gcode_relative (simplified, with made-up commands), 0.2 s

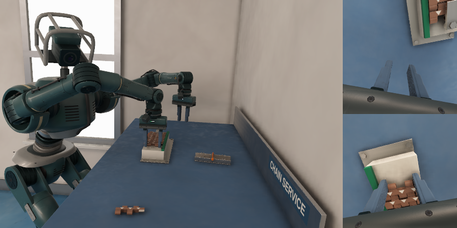R 424 94 58, 0 1 -100, -93 -37 0, 48. L 437 371 113, 0 1 -100, -100 4 0, 30. Base. Camera 968 -861 446, -42 88 -23, 89 45 5

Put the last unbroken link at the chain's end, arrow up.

T1 G91 G1 X0.4 Y0.0 Z-0.2 A-0.2 B0.2 C0.2 S61.7
